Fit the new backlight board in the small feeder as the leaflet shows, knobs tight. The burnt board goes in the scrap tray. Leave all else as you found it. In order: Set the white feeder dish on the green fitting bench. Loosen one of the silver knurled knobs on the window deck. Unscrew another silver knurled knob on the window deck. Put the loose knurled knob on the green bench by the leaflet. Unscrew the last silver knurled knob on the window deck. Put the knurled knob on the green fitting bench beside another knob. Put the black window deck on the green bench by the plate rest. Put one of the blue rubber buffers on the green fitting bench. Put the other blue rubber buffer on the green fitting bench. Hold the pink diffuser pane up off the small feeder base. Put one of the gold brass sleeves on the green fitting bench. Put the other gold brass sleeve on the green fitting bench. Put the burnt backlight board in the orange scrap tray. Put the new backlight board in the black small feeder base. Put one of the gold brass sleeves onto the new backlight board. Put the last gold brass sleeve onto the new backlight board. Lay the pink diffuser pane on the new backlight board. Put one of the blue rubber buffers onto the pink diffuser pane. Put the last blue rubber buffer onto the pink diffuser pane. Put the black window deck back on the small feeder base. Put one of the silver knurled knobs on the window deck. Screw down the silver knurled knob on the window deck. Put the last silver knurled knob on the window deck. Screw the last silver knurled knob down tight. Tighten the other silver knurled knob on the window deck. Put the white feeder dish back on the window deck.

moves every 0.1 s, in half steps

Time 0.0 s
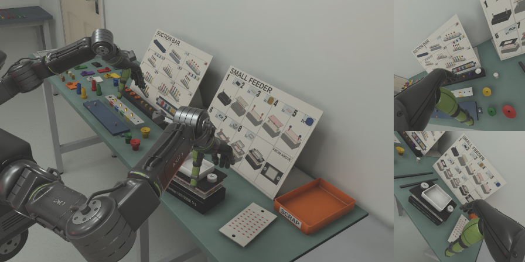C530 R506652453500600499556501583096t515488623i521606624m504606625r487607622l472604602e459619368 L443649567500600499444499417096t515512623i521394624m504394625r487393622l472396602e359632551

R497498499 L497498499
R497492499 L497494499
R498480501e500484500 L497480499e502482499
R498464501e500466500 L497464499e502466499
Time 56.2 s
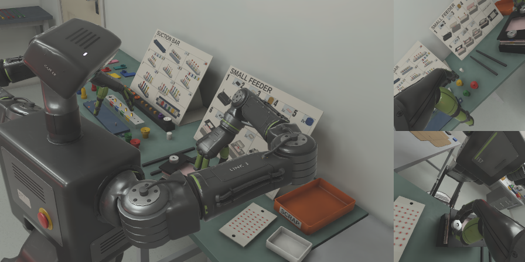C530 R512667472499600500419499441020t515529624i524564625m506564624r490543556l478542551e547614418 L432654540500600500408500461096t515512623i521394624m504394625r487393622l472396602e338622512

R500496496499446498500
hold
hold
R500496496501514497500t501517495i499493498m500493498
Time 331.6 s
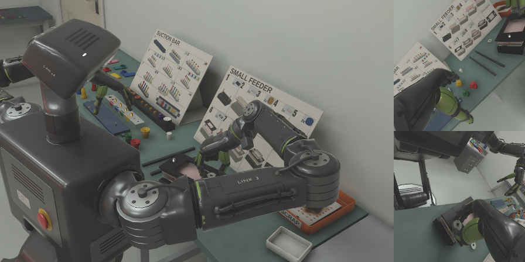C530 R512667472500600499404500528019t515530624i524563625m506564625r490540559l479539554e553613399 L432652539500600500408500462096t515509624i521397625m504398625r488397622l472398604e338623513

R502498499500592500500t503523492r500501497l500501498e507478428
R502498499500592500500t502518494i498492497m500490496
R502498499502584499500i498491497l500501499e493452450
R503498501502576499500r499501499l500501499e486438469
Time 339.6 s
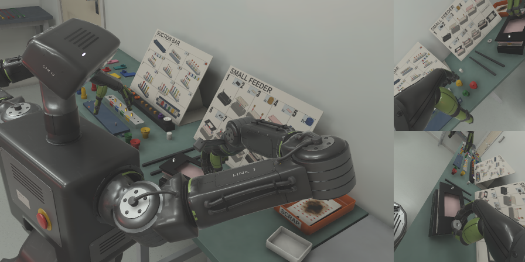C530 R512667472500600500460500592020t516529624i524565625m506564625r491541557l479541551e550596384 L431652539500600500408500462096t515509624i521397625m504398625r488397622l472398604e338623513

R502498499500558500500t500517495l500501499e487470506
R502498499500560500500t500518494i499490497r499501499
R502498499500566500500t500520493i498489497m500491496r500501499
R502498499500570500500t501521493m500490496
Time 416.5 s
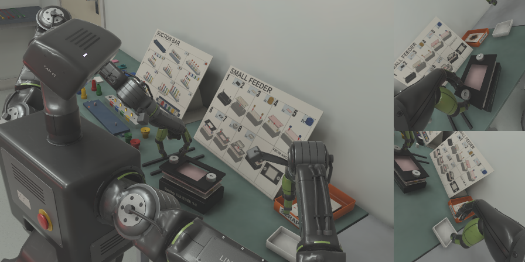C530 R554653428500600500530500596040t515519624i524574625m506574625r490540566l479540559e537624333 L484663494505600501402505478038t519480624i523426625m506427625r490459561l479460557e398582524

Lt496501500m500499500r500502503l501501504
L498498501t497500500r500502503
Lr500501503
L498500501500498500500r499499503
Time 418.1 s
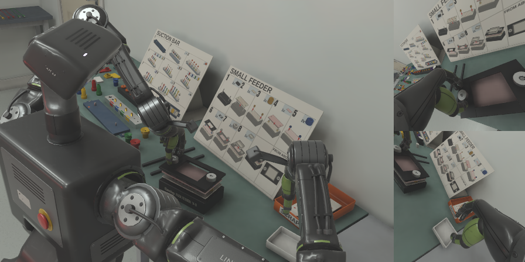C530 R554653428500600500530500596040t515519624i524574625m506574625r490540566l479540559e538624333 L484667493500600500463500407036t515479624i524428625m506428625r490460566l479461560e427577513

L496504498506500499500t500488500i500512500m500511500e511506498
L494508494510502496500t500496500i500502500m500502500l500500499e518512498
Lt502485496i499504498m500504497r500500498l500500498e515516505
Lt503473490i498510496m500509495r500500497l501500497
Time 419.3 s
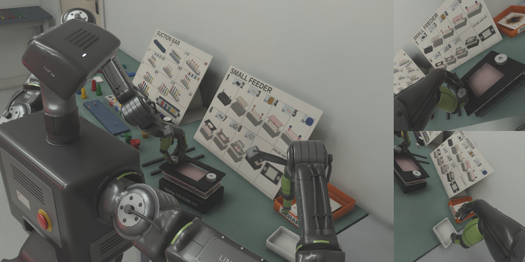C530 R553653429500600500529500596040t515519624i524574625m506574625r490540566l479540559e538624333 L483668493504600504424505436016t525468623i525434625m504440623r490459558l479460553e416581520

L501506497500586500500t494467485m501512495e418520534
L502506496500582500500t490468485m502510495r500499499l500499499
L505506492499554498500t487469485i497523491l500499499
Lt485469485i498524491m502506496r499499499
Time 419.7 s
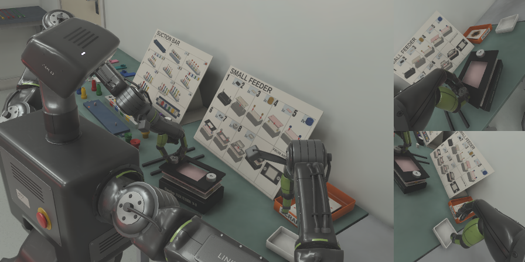C530 R553653429500600500530500596040t515519624i524574625m506574625r490540566l479540559e537624333 L483668494505600502404506474013t529466622i522432625m504444622r490459557l478458551e401584525

L504504488t492469485i499521493m501508495r499499499
hold
L504504488
L501502494
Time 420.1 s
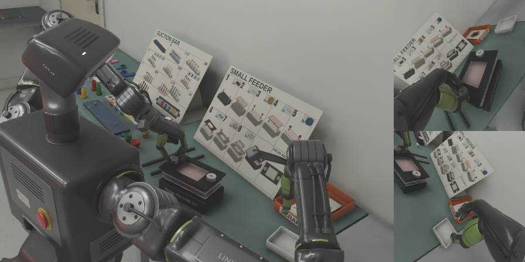C530 R553653429500600500530500596040t515519624i524574625m506574625r490540566l479540559e537624333 L483668494506600502403506475012t530465622i523432625m505444622r490458556l478458551e401585526

L497498499e489510505
L498498501e489510505
Le497504502
hold
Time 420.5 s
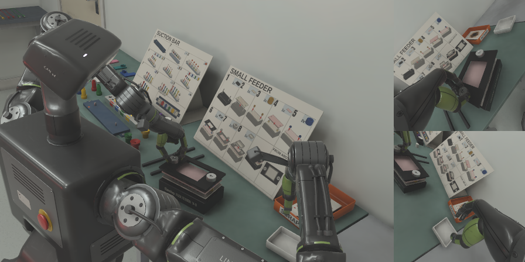C530 R554653428500600500530500596040t515519624i524574625m506574625r490540566l479540559e537625333 L483668495506600501403506476012t531465622i523432625m505444622r490458556l478458551e399586526

hold
Lt493477490i498516495m500505496r500499500
L499496498501502502500t497492498i500506499m500502499r500499500
L497492499t500501500i500499500m500499500r500501500
L497486499t499503500i500497500m500496501r500501500
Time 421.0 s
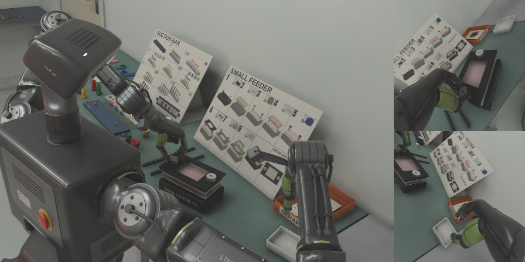C530 R554653428500600500530500596040t515519624i524574625m506574625r490540566l479540559e537624333 L483667495505600502403505477014t532466622i523431626m505444622r490457556l478458551e399585526

L497480499t499505500i500495500m500495500
L497476499t492513502i500491500m501485502r500501504l501502502
L497484499t488511502i500495500m501486502l500501503
L498494501t488508502i500501500m501490502r500501507l501502506
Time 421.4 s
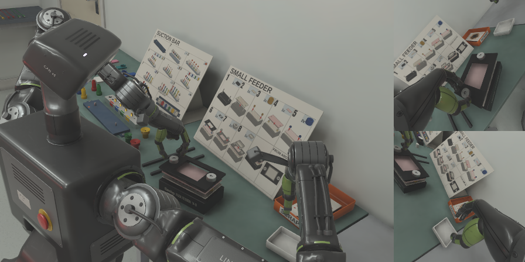C530 R554653428500600500530500596040t515519624i524574625m506574625r490540566l479540559e537624333 L483663494505600502403505477036t525477624i523423626m506430624r490459559l478460553e397583525

Lt492503501
Lt495501501r500500504l500500502
Lt497500500r500500502l500500502
Lr500500502
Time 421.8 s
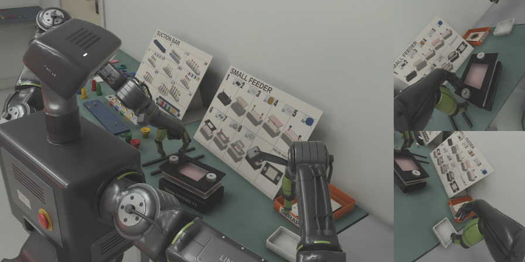C530 R554653428500600500530500596040t515519624i524574625m506574625r490540566l479540559e537624333 L483663495505600502403505477039t516480625i523426626m506427625r490460565l478461558e398583525

L498502501498498501500t499498500i501501500l501501502
L502512496498486504500t500494499i500503499m500502499
L507522493496468509500t500499500i500501500m500499500
L506518494495436508500m500500501e581488478
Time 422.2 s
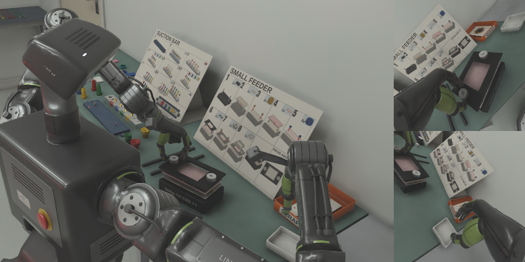C530 R554653428500600500530500596040t515519624i524574625m506574625r490540566l479540559e537624333 L484666494501600500406501466034t516477624i523428625m506428624r490460566l479461559e403583524

L503506498498406501500m500500501e596476464
L500498500502390499500
L498498501502394499500e598482446
L496498500502434499500
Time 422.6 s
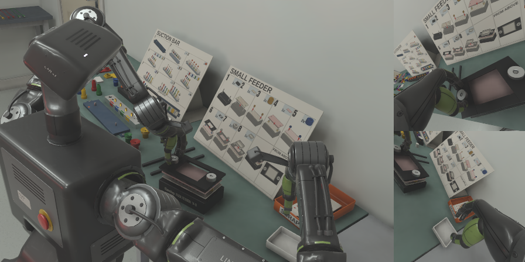C530 R554653428500600500530500596040t515519624i524574625m506574625r490540566l479540559e537624333 L485667493501600500459500409036t515478624i523428626m506428625r490460566l479461559e424579515

hold
L495498503500496500500
hold
L498500501t500494500i500507500m500506500
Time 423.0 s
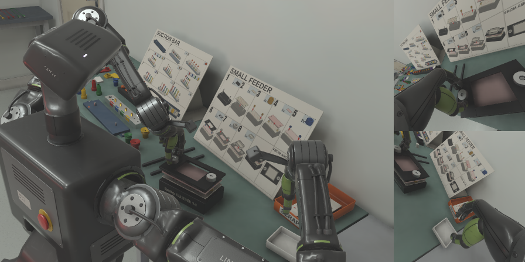C530 R554653429500600500529500596040t515519624i524574625m506574625r490540566l479540559e538624333 L484667493501600500463500407036t515478624i523428626m506428625r490460566l479461559e426578514

L498506497506500499500t500496500i500503500m500502500
L495510496510502496500t501484496i499508498m500508497r500500498l500499499e521512499
Lt503471490i499513496m500513495r500500497l500500498e514520508
Lt505462483i498519493m499518492r500500497l501500497e507522512
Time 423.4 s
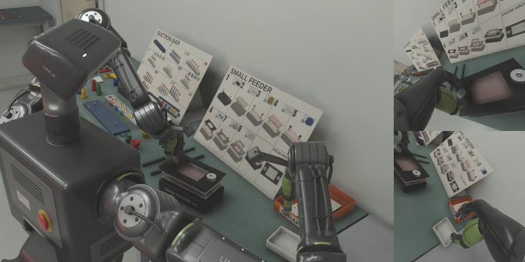C530 R554653428500600500530500596040t515519624i524574625m506574625r490540566l479540559e537624333 L484667492503600504462505408020t515470623i523434625m506435623r490460564l479461558e428580514

L499508506503502501500t504466485m499515494r500500497l501500497
Li497519493r500500497
L499508506502502499500r500500497l500500498
L497508507500508500500r500500497l500500498
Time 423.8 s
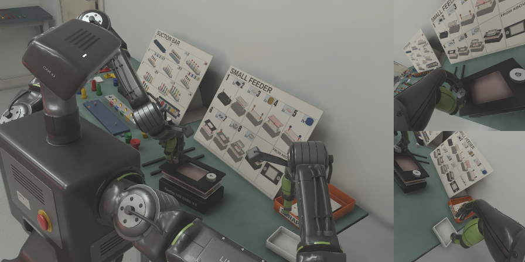C530 R554653428500600500530500596040t515519624i524574625m506574625r490540566l479540559e538624333 L484667492503600504460505408018t516469623i523435624m505436623r490460560l479461555e428581515

L497508507501536502500l500499498
L497508507501566502500r500499497l500499498
L499508506500582500500e420518542
L499508503500586500500t497467485l500499498e414520539
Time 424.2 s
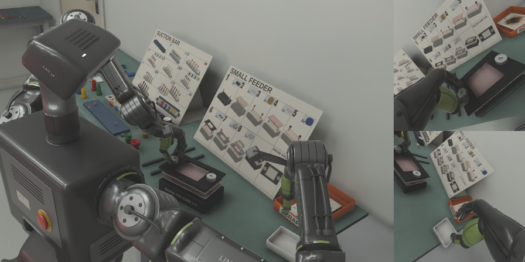C530 R553653428500600500529500596040t515519624i524574625m506574625r490540566l479540559e538624333 L483668493504600503423505436016t525468622i522433625m504440623r490459557l479460552e416583521

L502508499500586500500t493467485i499520493m501510496r500499499e417522533
L502508496500580500500t489468485i499522492m501508496l500499499e430522524
L504506495500554500500t487469486i498523492m502507497r499499499e459514514
Lt485470486m502505497r499499499l500499500
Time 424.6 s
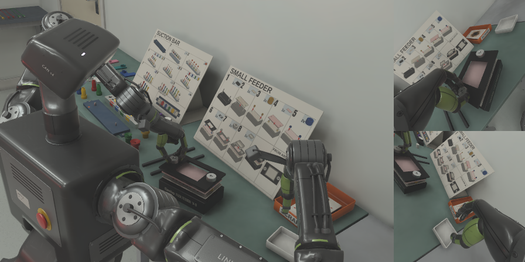C530 R553653429500600500530500596040t515519624i524574625m506574625r490540566l479540559e537625333 L483668494505600501403505475013t529465622i523432625m504444622r490458556l478459551e401586526

hold
L504506491t482470485r500499500
L504506491500502500500t488476490i498518494m501503498
L504502491499492506500t494492498i499506499m500501500
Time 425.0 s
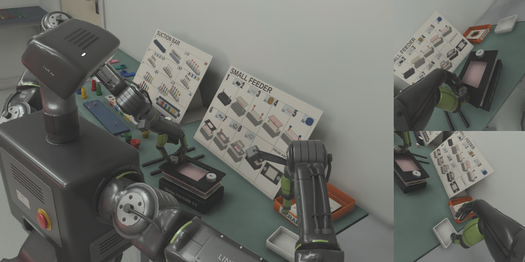C530 R553653429500600500530500596040t515519624i524574625m506574625r490540566l479540559e537625333 L483668494505600501404505473013t529466622i523432625m504443622r490457556l478458551e400586526

L505496490496474509500t500501500i500499500m500499500r500501500e536476482
L506496491495440508500t500503500i500497500m500497500e565470472
L505498492498408504500t501504500i500495500m500495500e593470461
L504498495500392500500t494508501i500492500m501487501r500502503l501502503e609474449
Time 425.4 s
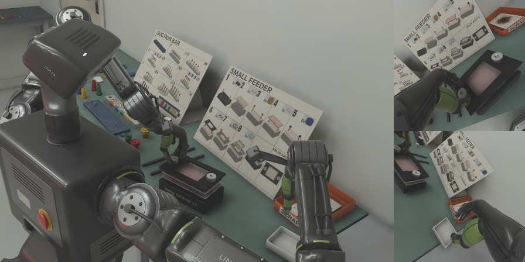C530 R554653428500600500530500596040t515519624i524574625m506574625r490540566l479540559e537624333 L484667493500600499429499429022t529471623i523428625m504439623r490458556l478458551e413581521

L501498497502394499500t489509501i500492500m501485502r500501506l500501503
L499498498502432499500t489506501m503488502l500501504
Li500502501m502497502r500500503l500501502
L495498503500496500500t497501501i500505501m501501501r500500502l500500502
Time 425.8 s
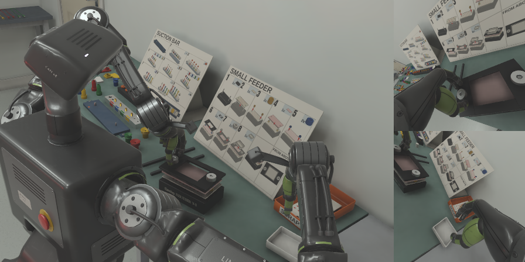C530 R554653428500600500530500596040t515519624i524574625m506574625r490540566l479540559e538624333 L484667493501600500463500407039t517478624i523423625m506425625r490459562l478460555e426579514

Li500505500r500500502l501502503
Lr500500502l501501504
Lt499500500r500500502
Lr500500502
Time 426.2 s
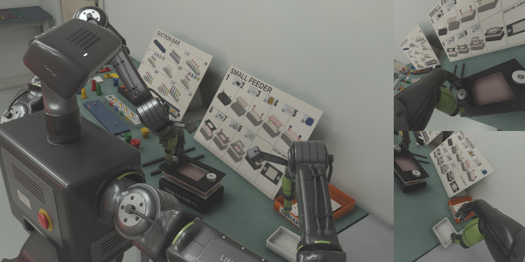C530 R554653428500600500530500596040t515519624i524574625m506574625r490540566l479540559e537624333 L484667493500600500463500407037t516479625i523428625m506427625r490460565l479461559e426578514

L497502499503500498500t499488500i500512500m500512500
L499506498508500497500
L499510498508502497500t500495499i500502499m500502499e521514499
Lt502483495i499506498m500505497r500500498l500500498e514524510
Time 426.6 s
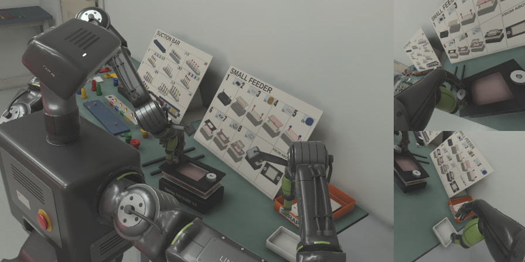C530 R554653428500600500530500596040t515519624i524574625m506574625r490540566l479540559e537624333 L484667492502600504462504408024t514473624i524434625m506434625r490460566l479461559e428579513

Lt504470488i498513495m499513493r500500497
L499510503502502499500t505462483i497519493m499518492r500500497l501500497
Lr500500497
L499508503503502501500i498519493m500518492r500500497l501499497
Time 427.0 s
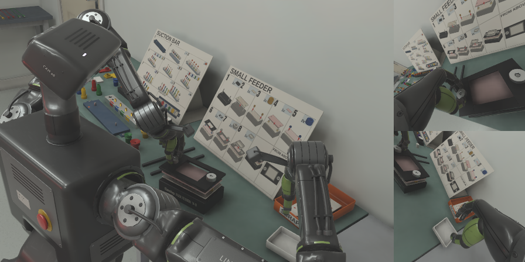C530 R554653428500600500530500596040t515519624i524574625m506574625r490540566l479540559e537624333 L484667492503600504461505408018t515469623i523435625m505436624r490460562l479461557e428580515

L498508504501522502500i498519493r500500497
L498508504500554500500r500500497l500500498
L499508503500576500500t503465484m500517492r500499497l500500498
L500508500500584500500e421520539
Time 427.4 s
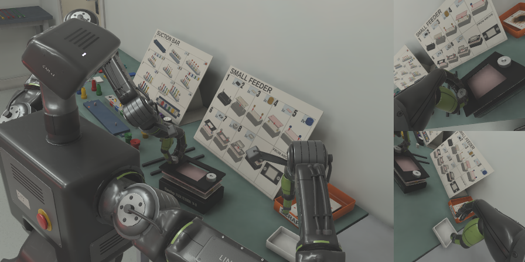C530 R553653428500600500529500596040t515519624i524574625m506574625r490540566l479540559e537624333 L484667493504600503428505430017t524468623i523434625m504439624r490459558l479460553e418582520

L503508498500586500500t495465483i497520492m501514493r500499498l500499498e419522536
L504508495500586500500e422522529
L505508492499570498500t487467484i497523491m502511494r500499499l500499499e443518519
L505506490499538498500t483468485m502508496l500499499
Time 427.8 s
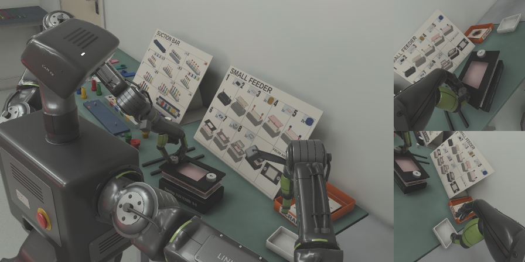C530 R553653429500600500529500596040t515519624i524574625m506574625r490540566l479540559e537625333 L483668494505600501404505474012t531466622i522433625m504444623r490458557l478459552e402585526

Lt491468485i499521493m501509494r499499499
hold
hold
L501502494
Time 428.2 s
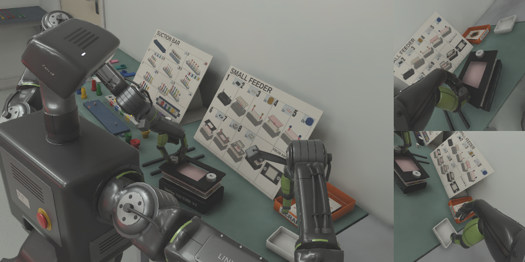C530 R553653429500600500530500596040t515519624i524574625m506574625r490540566l479540559e537624333 L483668494505600501403505475012t531465622i522433625m504444623r490458556l478458551e401585526

L497500499
hold
L499498498
hold
hold
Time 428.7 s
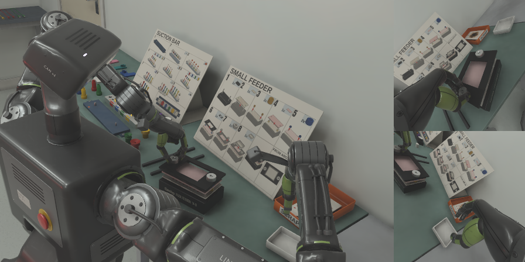C530 R554653428500600500530500596040t515519624i524574625m506574625r490540566l479540559e537624333 L483668495505600501403505477012t532465622i522433625m505444622r490458556l478458551e399586526

Lt495484494i499511497m501505497
L500496500t499500500i500501500m499500500
L499492498t500502500i500498500m500498500
L499488498t499504500i500496500m500495500
L497480499t494511501i500491500m500487501r500501502l500501501
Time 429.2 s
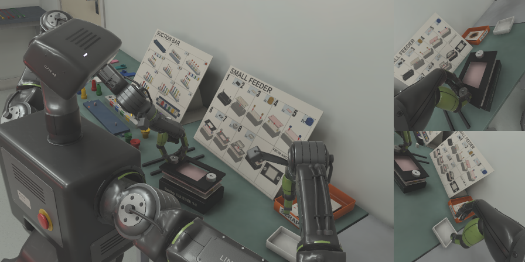C530 R554653428500600500530500596040t515519624i524574625m506574625r490540566l479540559e537624333 L483667494505600501403505477018t533468622i522430625m504441623r490458556l478458551e399585526

L497478499t488513502i501492500m501484502r501503503l501503503
L498486501t487510502i501498500m501489502r500501506l501502505
L498494501t490504501i501503500r500501504
Lt494501501m501500501r500500503l500500502
